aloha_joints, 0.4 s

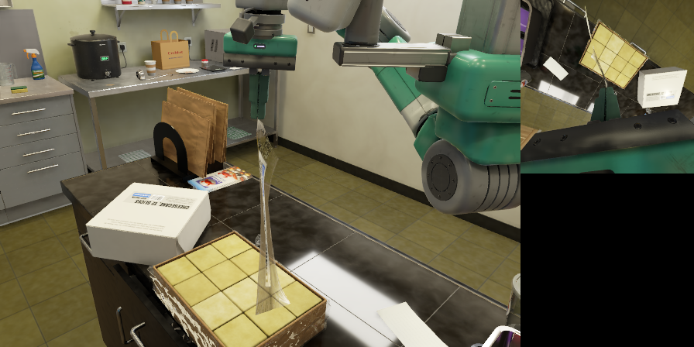R joints 77 115 -56 112 -54 107 -38, 340 -77 459, 3 0 -100, 100 -6 3, 1. Torso joints 224. Base. Camera 323 549 641, 2 -90 -43, -100 -3 1
[1.348, 2.004, -0.980, 1.962, -0.939, 1.863, -0.658, 0.01, 0.224, 0.000, 0.000, 0.000]

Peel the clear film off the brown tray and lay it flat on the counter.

[1.348, 2.004, -0.980, 1.963, -0.940, 1.862, -0.658, 0.00, 0.224, 0.000, 0.000, 0.000]
